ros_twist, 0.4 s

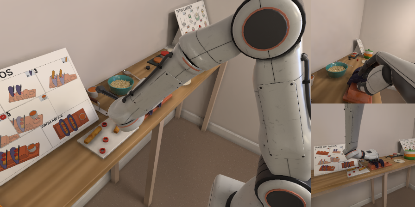R 554 -293 942, 36 -51 -78, -30 -86 42, 21, tips 19 41 178, 34 84 178, 9 83 178, -14 57 93, -30 55 85. Base. Camera 267 397 1491, 23 -76 -60, -93 -35 9

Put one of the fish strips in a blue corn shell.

twist: {linear: {x: 0.003, y: 0.014, z: 0.068}, angular: {x: 0.00, y: 0.00, z: 0.00}}
gripper: {position: 0.014}
thumb: {thumb_x: 0.009, thumb_y: 0.024, thumb_z: -0.005}
index: {index_x: 0.000, index_y: 0.000, index_z: 0.000}
middle: {middle_x: 0.000, middle_y: 0.000, middle_z: 0.000}
ring: {ring_x: 0.000, ring_y: 0.000, ring_z: 0.000}
little: {little_x: 0.000, little_y: 0.000, little_z: 0.000}
cmd_vel: {linear: {x: 0.000, y: 0.000}, angular: {z: 0.000}}
